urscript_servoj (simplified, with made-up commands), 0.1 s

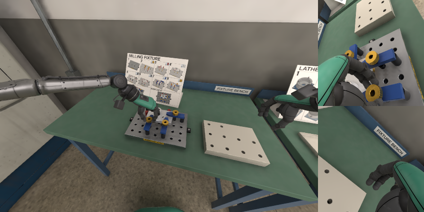R joints 136 113 -114 132 69 -78 30, 379 -418 177, 0 0 -100, 99 -17 0, 50, tips 15 15 124, 24 79 125, 6 79 125, -10 40 66, -22 39 60. L joints 104 40 -108 97 120 -47 -44, 477 35 88, 1 1 -100, -5 100 1, 23, tips 18 -27 124, 25 -64 125, 7 -66 125, -10 -43 56, -22 -42 51. Torso joints 270. Base. Head -2 35. Camera 129 -3 472, 75 -2 -66, -3 -100 0
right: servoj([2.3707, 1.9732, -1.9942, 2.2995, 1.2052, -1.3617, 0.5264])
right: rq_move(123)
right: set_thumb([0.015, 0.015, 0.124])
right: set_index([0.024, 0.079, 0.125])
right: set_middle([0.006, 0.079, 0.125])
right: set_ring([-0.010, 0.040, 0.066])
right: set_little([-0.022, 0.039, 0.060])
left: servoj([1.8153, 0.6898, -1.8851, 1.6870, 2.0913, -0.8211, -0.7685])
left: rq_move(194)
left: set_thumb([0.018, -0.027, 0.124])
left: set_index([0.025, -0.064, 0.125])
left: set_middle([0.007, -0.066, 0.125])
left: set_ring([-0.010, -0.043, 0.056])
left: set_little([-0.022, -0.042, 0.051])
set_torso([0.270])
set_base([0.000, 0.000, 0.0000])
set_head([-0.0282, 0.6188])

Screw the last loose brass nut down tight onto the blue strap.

right: servoj([2.3693, 1.9688, -1.9985, 2.2958, 1.2035, -1.3583, 0.5281])
right: set_thumb([0.015, 0.014, 0.125])
right: set_index([0.025, 0.080, 0.125])
right: set_ring([-0.010, 0.040, 0.065])
right: set_little([-0.021, 0.039, 0.060])
left: servoj([1.7182, 0.5512, -1.7765, 1.4168, 2.2701, -1.1719, -1.3158])
left: rq_move(234)
left: set_thumb([0.014, -0.054, 0.114])
left: set_index([0.022, -0.051, 0.121])
left: set_middle([0.006, -0.052, 0.119])
left: set_ring([-0.010, -0.042, 0.056])
left: set_little([-0.021, -0.041, 0.051])
set_base([0.000, 0.000, -0.0002])
